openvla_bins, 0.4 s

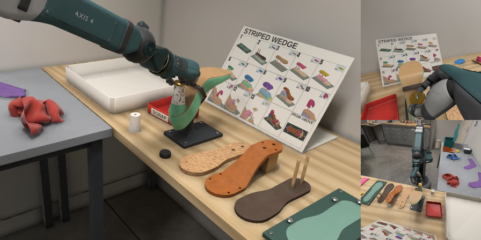R 0 -101 994, -11 32 94, 99 4 11, 16, tips 15 24 124, 16 67 125, 6 44 72. Camera 1326, 8 -90 -44

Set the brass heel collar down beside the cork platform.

129 119 124 128 128 128 4 128 128 128 128 127 128 128 128 125
